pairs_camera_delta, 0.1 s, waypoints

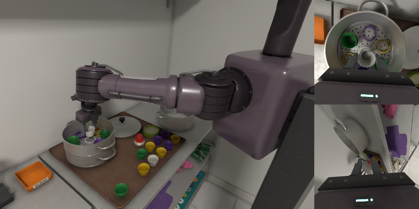R 374 68 1079, -86 34 39, 25 93 -26, 28. L -333 120 894, -20 83 52, 52 -36 78, 52. Base. Camera 676, 6 -89 -45

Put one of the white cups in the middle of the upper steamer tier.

R: position x=+0 y=+0 z=+0 | L: position x=-4 y=+23 z=+11 rotation rx=+0.2 ry=-0.1 rz=+0.2 grip=-7 | base forward=+0 left=+0 turn_left=+0.0
